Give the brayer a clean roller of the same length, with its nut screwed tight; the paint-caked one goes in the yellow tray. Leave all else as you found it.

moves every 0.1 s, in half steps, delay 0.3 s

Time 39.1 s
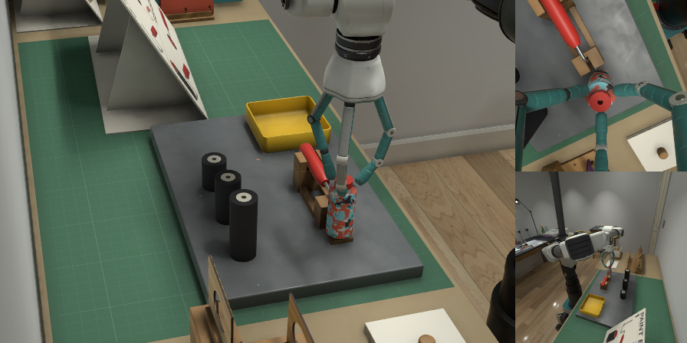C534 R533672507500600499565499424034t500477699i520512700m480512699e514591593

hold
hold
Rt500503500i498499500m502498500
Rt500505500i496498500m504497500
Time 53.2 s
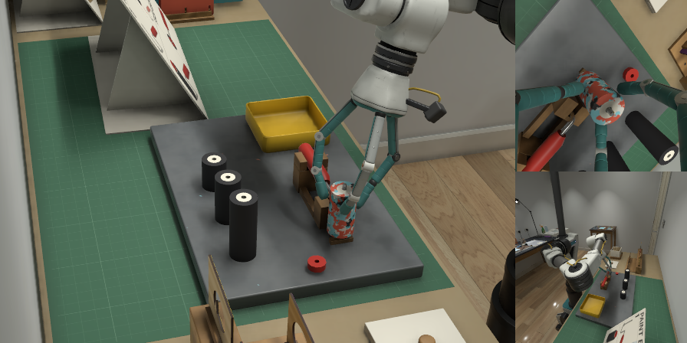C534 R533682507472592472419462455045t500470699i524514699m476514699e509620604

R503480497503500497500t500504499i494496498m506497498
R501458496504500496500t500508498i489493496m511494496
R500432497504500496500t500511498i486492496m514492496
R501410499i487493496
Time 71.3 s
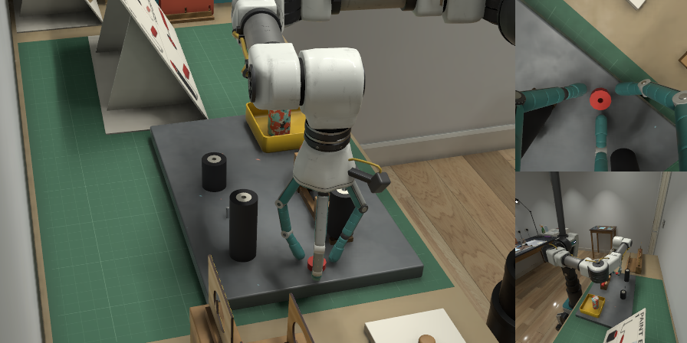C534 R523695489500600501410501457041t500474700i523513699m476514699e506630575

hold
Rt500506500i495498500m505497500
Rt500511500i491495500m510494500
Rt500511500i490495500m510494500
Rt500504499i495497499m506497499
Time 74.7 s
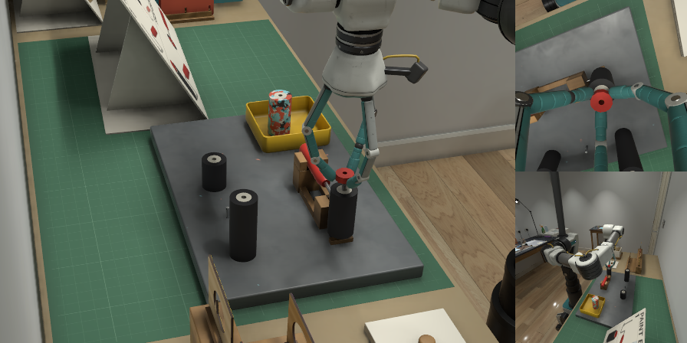C534 R533670507500600500444500417021t500483699i515508699m485508699e507614590

R501508499500546500500
R501504499500590500500
R504500498500626500500e503484508
R503500497500644500500
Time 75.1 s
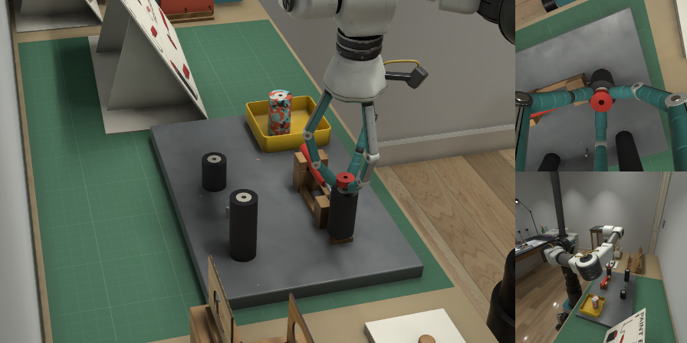C534 R533672507500600500443500418021t500483699i515508699m485508699e507616590

R501500499500652500500
R501500499500654500500i487494496m511492496e505478513
R501500499500654500500
R504500498500654500500
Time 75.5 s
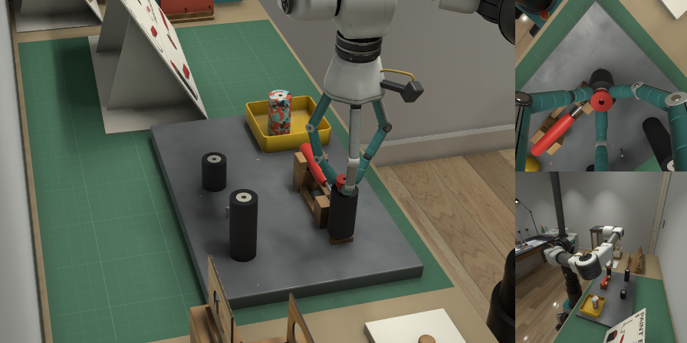C534 R533673507500600500409501459021t500483699i516508698m486509699e507614590

R504500498500654500500
R503500500500654500500e506476514
R503500500500656500500
R503500500500656500500
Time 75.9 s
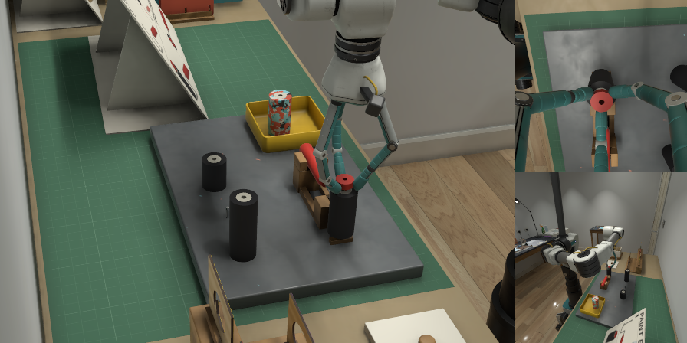C534 R533673507501600500408501538021t500483699i516508699m486509699e508610591

R503500500500656500500
R501500499500654500500
R501500499500654500500e507474510
R503500500500654500500
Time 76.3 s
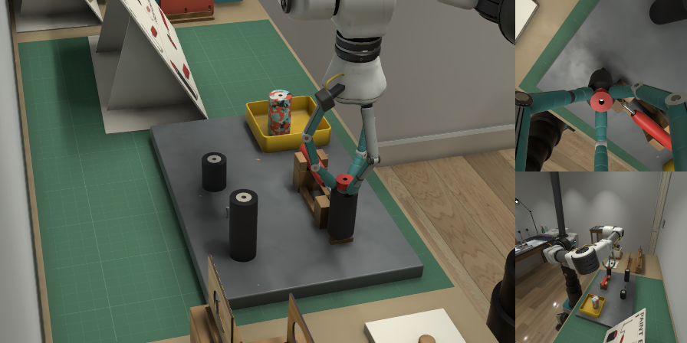C534 R533673507501600500465501594021t500483699i516508699m485509699e509606592

R503500500500656500500
R503498500500656500500
R503498500500654500500
R503500500500654500500e513466501
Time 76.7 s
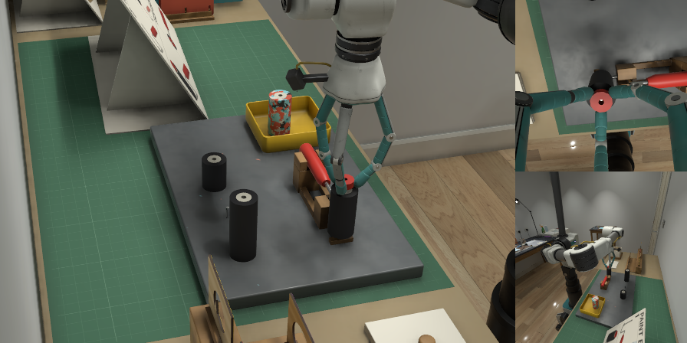C534 R533673507500600499545501590021t500483699i516508699m485508699e510602593

R503500500500654500500
R501498499500656500500
R501498499500656500500
R501498499500654500500e516460498
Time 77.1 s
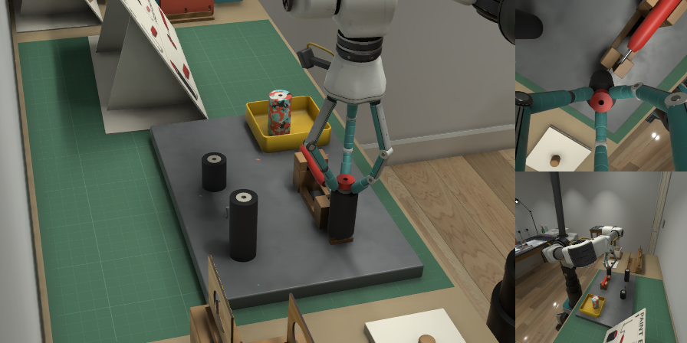C534 R533673507500600499596501528021t500483699i515508699m485508699e511598593

R503500497500654500500
R503498497500646500500i487494496m512491496
R504500498500610500500
hold
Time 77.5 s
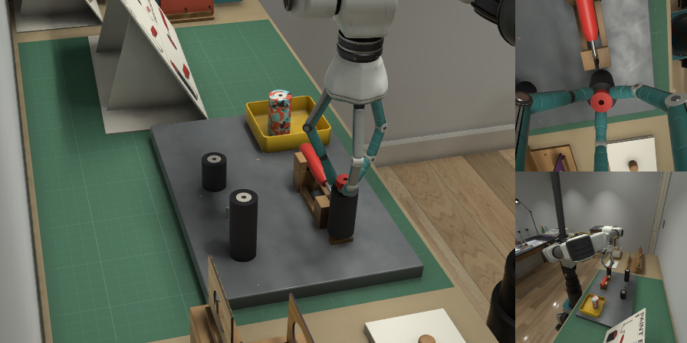C534 R533673507499600500586500449021t500483699i515508699m485509699e513592593

hold
R503498500500510500500
hold
Ri488493496m513493495
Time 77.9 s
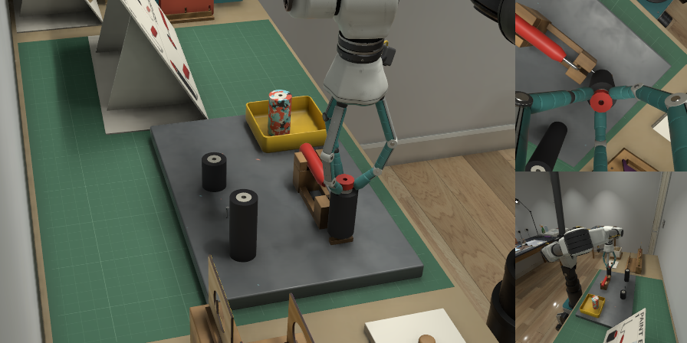C534 R533673507499600500538501408021t500483699i515509699m484508699e515587592

hold
Rt500506498i491494497m510494496
R503500497500498500500t500502499i497498499m503498499
R503500497500490500500t500499500i500501500m499500500
R501498499500450500500t500499500i501501500m499500500
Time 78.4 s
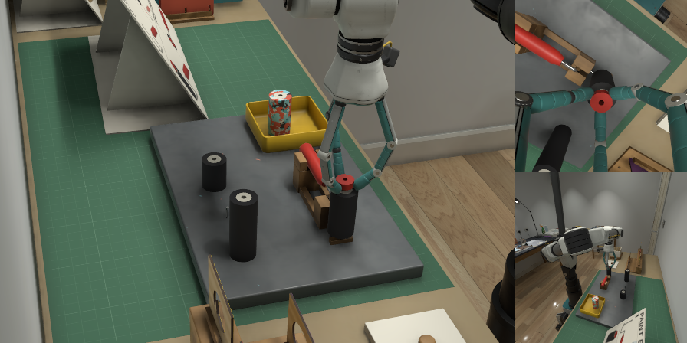C534 R533673507499600500534501406021t500483699i515509699m484508699e515586593

R501498499500406500500t500498500i502501500m498501500
R501498499500370500500t500498500i502501500
R503498497500354500500t500497500i502501500m498502500e485540507
R503498497500348500500i502501500m498502500
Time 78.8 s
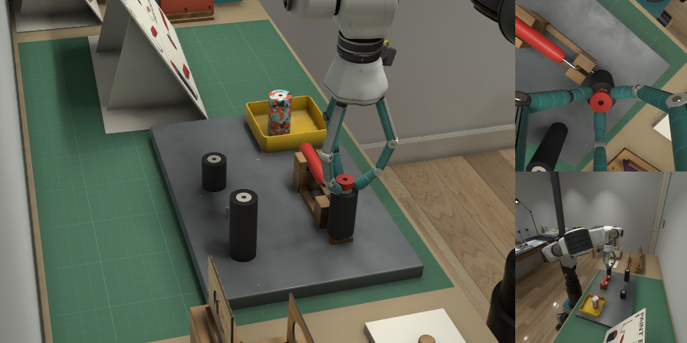C534 R533673507499600500545500411025t500481699i516510699m482508699e515587593

R504498498501344501500t500498500i502501500
R501498499501344501500m499501500e489532503
R501498499501344501500i502500500
R501498499500344500500t500499500m500501500
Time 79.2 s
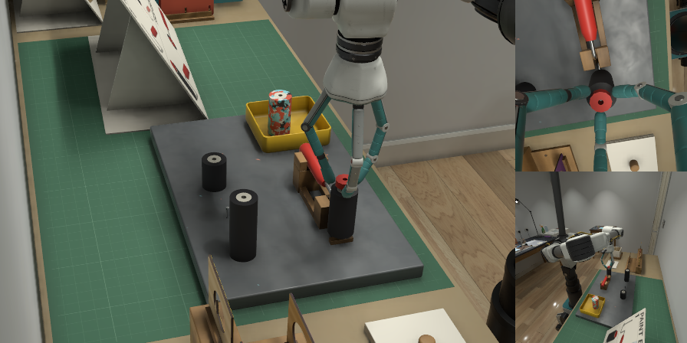C534 R533673507500600499594500466031t500478699i518511699m480510699e513593593

R501498499500342500500
R501498499500342500500
R501498499500342500500t500500501
R503496497499344501500e493530502
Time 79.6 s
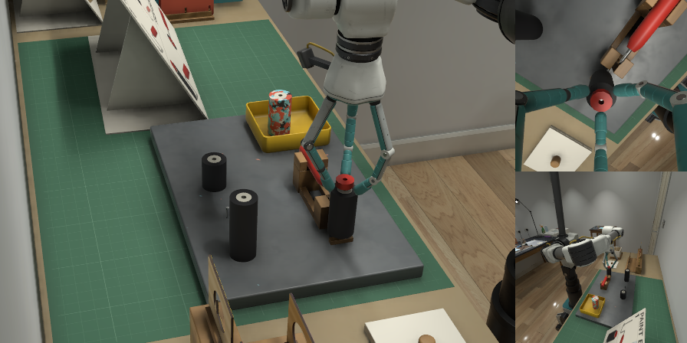C534 R533673507500600500588500547034t500477699i520511699m480511699e511598593

R504498498500344500500
R503496497500344500500
R504498498500344500500
R503498497500344500500e494526500
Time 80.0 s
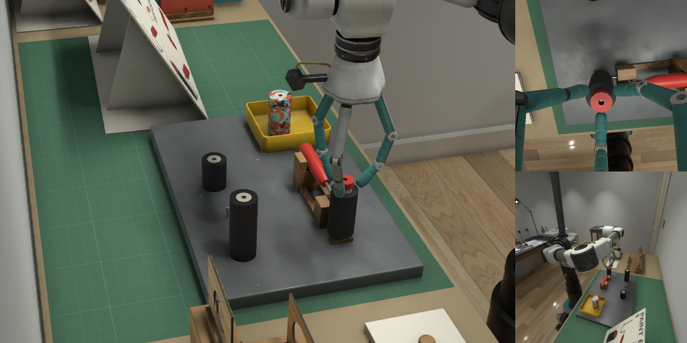C534 R533673507500600499525501597034t500477700i520511699m480512699e510603593

R501498499500342500500
R501498499500342500500
R503498497500342500500
R503498497500344500500
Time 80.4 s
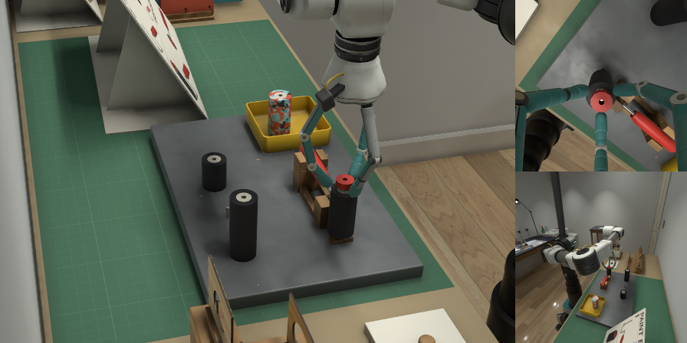C534 R533672507501600500445501584034t500477700i520511699m480512699e508608592

R503498497500344500500e496524499
R501496499500344500500
R503498500500342500500
R504498498500342500500
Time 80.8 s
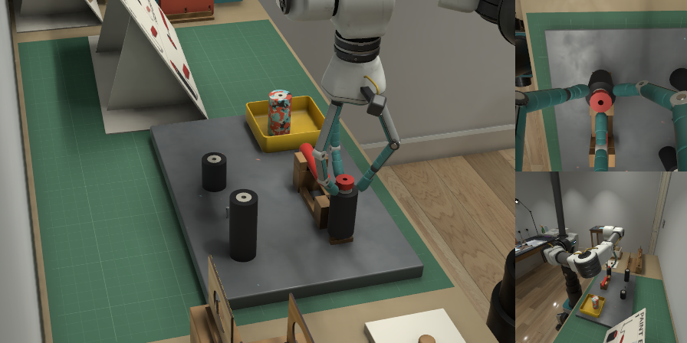C534 R533672507501600500401501516034t500477700i520511699m480512699e508612591

R503498497500342500500e497518500
R503498497500344500500
R501496499500352500500
R503498500501390501500
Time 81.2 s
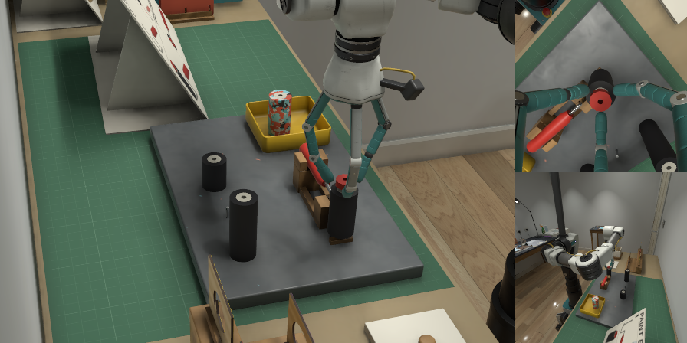C534 R533672507501600501422501437034t500477700i520511699m480512699e507615590

R503498500501434501500
hold
R503498497
hold
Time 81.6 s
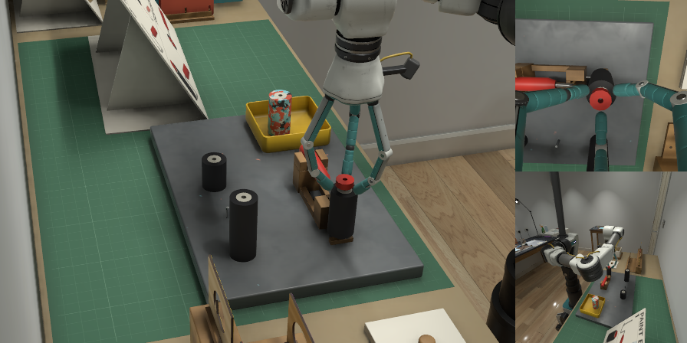C534 R533672507500600501483501401034t500477700i520511699m480512699e507617589

hold
Rt500503500i498499501m502499501
Rt500506500i494497501m504498501
Ri496498500m504497500
Rt500506500i495497500m506497500
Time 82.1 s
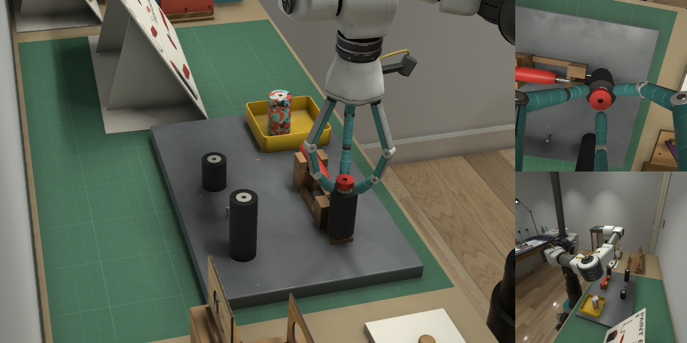C534 R533672507500600501491501400034t500477700i520511699m480512699e507618588

Rt500503499i496498499m504497499
Rt500507497i491495497m509495497
R504498498500508500500t500510496i487493495m512493495
R504498498500546500500i488493495
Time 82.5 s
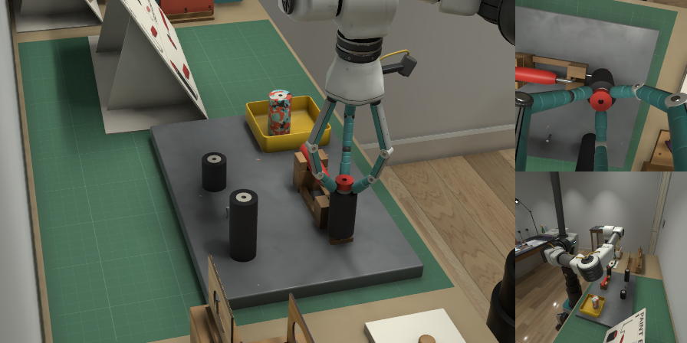C534 R533672507500600501491501400024t500482700i516509700m484509700e507617588

R503498500500590500500
R501498499499626501500i488493495m511492495e503484514
R501498499499644501500i487493495
R501498499500652500500
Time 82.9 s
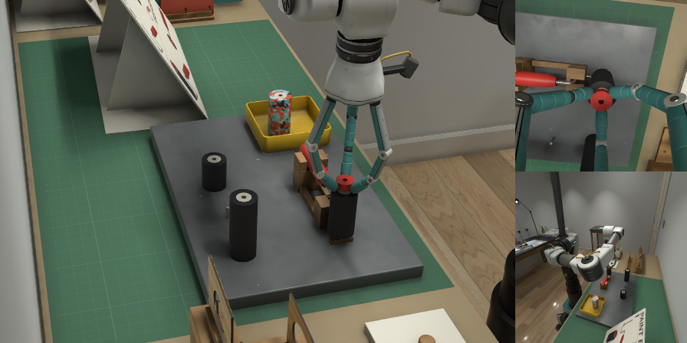C534 R533672507500600501480501402021t500483699i515508699m486509700e507617588

R503496500500654500500t500510497i486493495m512492495
R501498499500656500500e503480514
R501498499500656500500
R504498498500656500500
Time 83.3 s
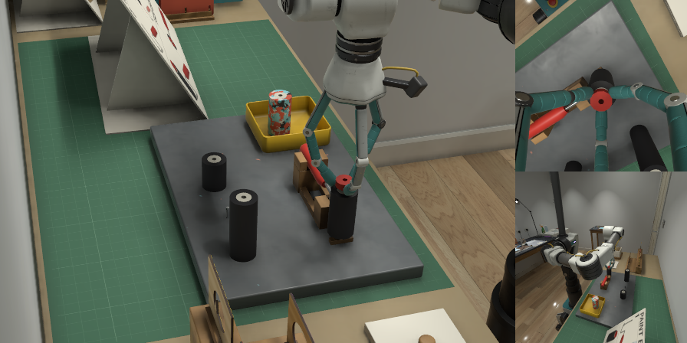C534 R533672507500600501419501441021t500483699i515508699m486509699e507615589

R504496498500654500500
R504498498499654501500
R503496500499654501500e507472513
R501498499499656501500
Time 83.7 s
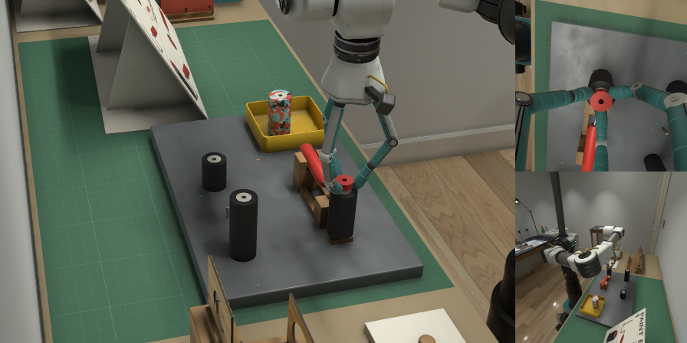C534 R533673507501600500402501520021t500483699i515508699m486509699e508612590

R501498499500656500500
R503498497500656500500
R504498498500656500500m511491495
R504498498500656500500e507472513
